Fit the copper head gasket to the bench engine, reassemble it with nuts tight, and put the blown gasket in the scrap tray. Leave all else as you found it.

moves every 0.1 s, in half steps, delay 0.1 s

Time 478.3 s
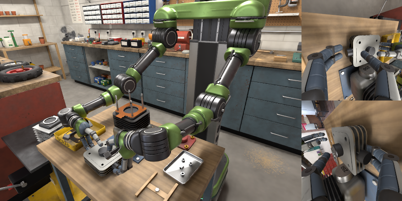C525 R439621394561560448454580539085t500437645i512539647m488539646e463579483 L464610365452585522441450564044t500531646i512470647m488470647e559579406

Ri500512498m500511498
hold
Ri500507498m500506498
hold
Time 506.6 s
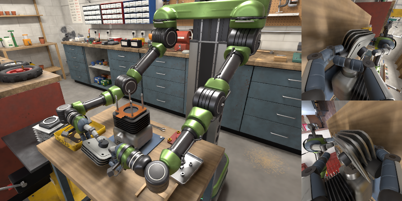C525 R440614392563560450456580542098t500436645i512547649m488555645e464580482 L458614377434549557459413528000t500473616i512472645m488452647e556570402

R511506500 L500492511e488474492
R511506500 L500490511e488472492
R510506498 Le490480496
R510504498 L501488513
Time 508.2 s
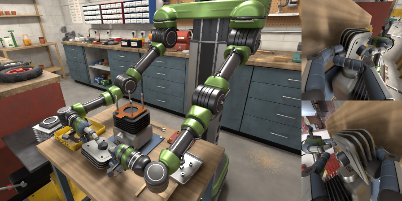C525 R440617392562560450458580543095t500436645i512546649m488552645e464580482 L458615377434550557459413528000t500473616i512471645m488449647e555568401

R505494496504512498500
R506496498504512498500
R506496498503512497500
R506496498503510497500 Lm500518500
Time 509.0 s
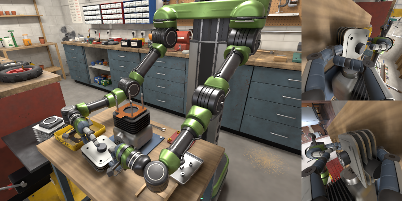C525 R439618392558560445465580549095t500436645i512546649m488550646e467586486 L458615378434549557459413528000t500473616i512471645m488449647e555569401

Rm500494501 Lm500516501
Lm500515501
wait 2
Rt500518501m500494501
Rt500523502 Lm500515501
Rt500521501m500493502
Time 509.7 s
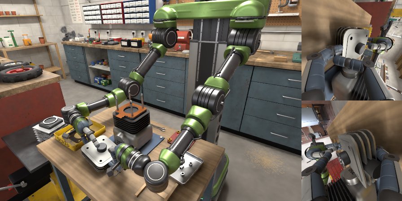C525 R439618392558560445465579550085t500446646i512546649m488549646e467587486 L458615378434549557459413528000t500473616i512471645m488448647e555569401

Rt500514499
hold
Rt500507498 Lm500515501
Rt500510498m500492501
hold
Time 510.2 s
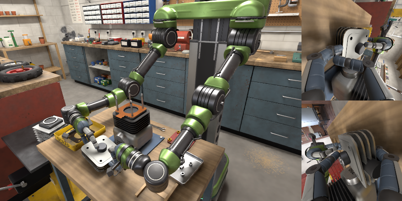C525 R439617392558560445465580549068t500462645i512545649m488550647e467587486 L458615378434549557459413528000t500473616i512471645m488447647e555569401

Rt500503500
Rt500504500
Rt500505501
Rt500508500i500494501
Rt500509500 Lm500514501
Rt500511499i500493501
Lm500501500
Lm500501500
L501492508m500501500
Lm500505501
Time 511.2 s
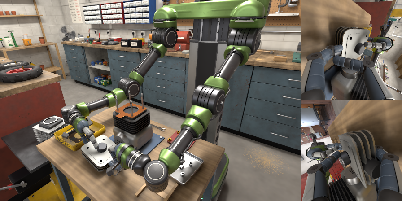C525 R439617392558559444466580549067t500464646i512545650m488550647e467586486 L457614378434549557459413528000t500473616i512471645m488445647e555569401

Lm500508502
Lm500511502
Lm500513502
Lm500515502
Lm500516501
Lm500517501
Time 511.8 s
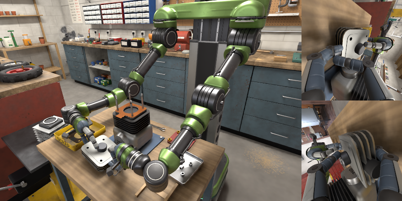C525 R438617392558559444466580549066t500464646i512545650m488550647e467586486 L457615378434549557459413528000t500473616i512471645m488446648e555568401

hold
Lm500516500
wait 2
R512502497 L508488503
L515486500
R510504498 L524486496
L529486497501500502500
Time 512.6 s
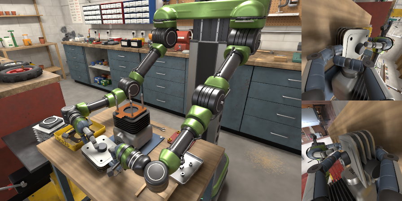C525 R439617391558559444466580549066t500464646i512545650m488550647e467586486 L458614377434549557459413528000t500473616i512471645m488448647e556569401

R509502501 L528492504497500497500m500510501
L525498513490500491500m500501501
R507502501 L521506519486500488500m500491501
L520508522483500485500m500486499
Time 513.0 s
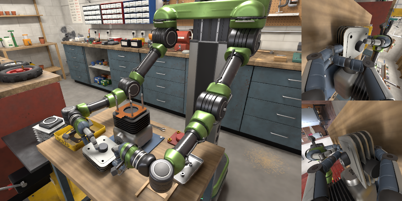C525 R439618391558559444466580549065t500464646i512544650m488548647e468587486 L462614377435551556458414530000t500473616i512471645m488458648e560579405

L517508521483500485500m500490498
L517508521481500486500
Rt500497499 L517508519483500485500m500499499
Rt500492499i500495501m500494501 L518508518484500487500
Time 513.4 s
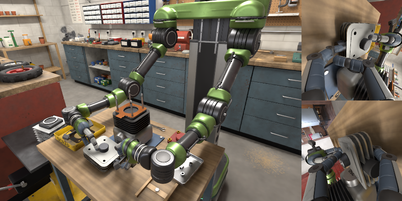C525 R439618391558559444466580550058t500469646i512542650m488547648e468587486 L464616380440562550451421538000t500473616i512471645m488446647e564587410

Rt500486499i500495501 L514506514489500489500
Rt500487499i500494501
Rt500495500i499494501m501494501
Rt500504501i499494501m501494501
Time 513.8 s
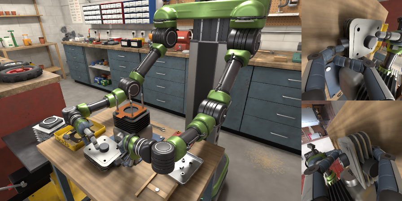C525 R439619391558560445465580550069t500457645i512541651m488546648e468587486 L466617382444569545446428543000t500473616i512474644m488446647e565591414

hold
hold
Lt500513515i500488500m500517500
Lt500516517
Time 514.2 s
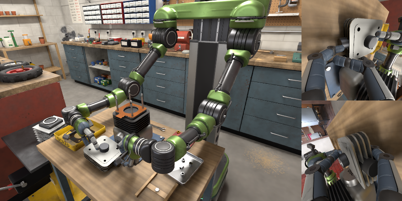C525 R439619392558560445465580550065t500461646i512540652m488544649e467586486 L466617382444570545446428543000t500473616i512474644m488446647e565591414

Lt500517516i500487501m500514500
Lt500519514i500492501
Lt500519512i500499502
Lt500518509
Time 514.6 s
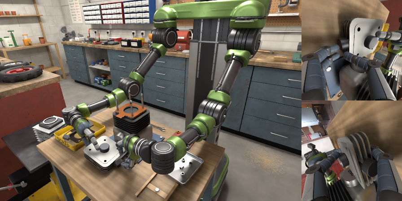C525 R439619391558560445465580550064t500461646i512540652m488544649e468587486 L466617382444569545446428543013t500492635i512462645m488463647e565591414

Lt500516505i500503501
Lt500515503
Lt500515502
Lt500515501
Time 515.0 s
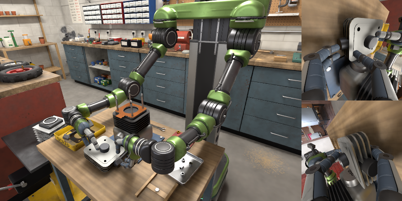C525 R439619391558560445465580550064t500461646i512540652m488544649e468587486 L466617382444569546446428543033t500514645i512463646m488463647e565591414

Lt500515500
Lt500514500
hold
hold
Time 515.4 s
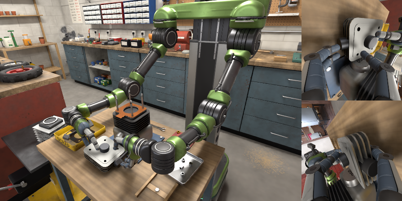C525 R439619391558560445465580550064t500461646i512540652m488544649e468587486 L466617382444569546446428543052t500532646i512464646m488463647e565591414

hold
hold
L503496503
hold
hold
L503498503
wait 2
L508498510498502501500
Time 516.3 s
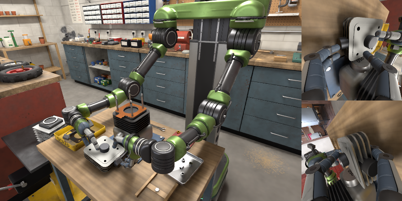C525 R439619391558560445465580550064t500461646i512540652m488544649e468587486 L466617382444569546446428543056t500537646i512464646m488463647e566591414

L516498517
L520500526
L519500529
L512502530
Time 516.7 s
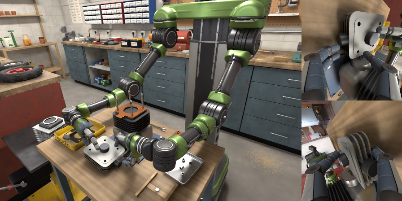C525 R439619391558560445465580550064t500461646i512540652m488544649e468587486 L468617385444570545446428544056t500537646i512464646m488463647e567593416

L503500527
L495500524
L489500520
L488500514
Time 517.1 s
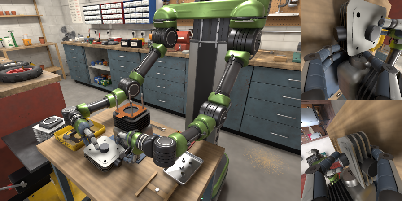C525 R439619391558560445465580550064t500461646i512540652m488544649e468587486 L468618389444570545446428544056t500537646i512464646m488463647e568596419

L490500506
L492498501
L494496496
L494496492
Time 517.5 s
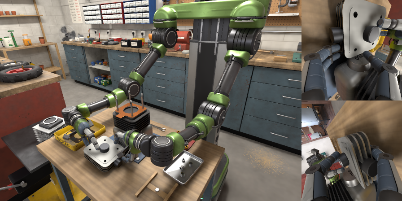C525 R439619391558560445465580550064t500461646i512540652m488544649e468587486 L466618390444570546446428544056t500537646i512464646m488463647e567596419

R502494499 L494496490
R501494497 L494498490
R500494496 L494498490i500501501
R500496496 L493498488
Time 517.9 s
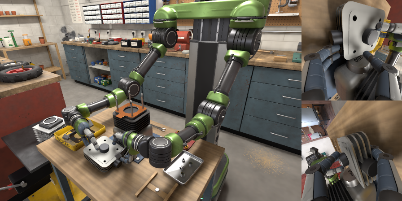C525 R439619391558560445465580549064t500461646i512540652m488544649e467586485 L465618389445570546446428544056t500537646i512464646m488463647e566594418

R498496496t500504500 L493498488
R498494496t500507500i500494501m500494501 L493498488
R498494496t500510500 L494498490
Rt500511499i500493501m500493501 L494498490
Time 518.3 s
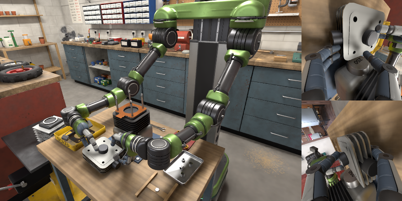C525 R438619390558560444466580550063t500463646i512540653m488544649e467585484 L463618387445570546446428544056t500537646i512464647m488463647e565592416

Rt500511498 Li500499500
R504498500t500508498 L496498495
Li500499499
hold
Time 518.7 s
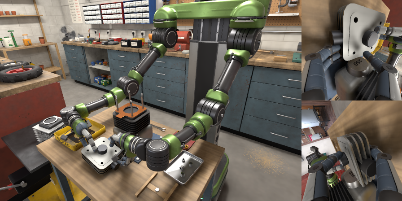C525 R438618389557560444466580550055t500469645i512539653m488543650e466584484 L462618386445570546446428544056t500537646i512464647m488463647e564591415

Li500499499
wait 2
L506496500499500503500i500499502
L508496499i500500502
L515498494i500501503
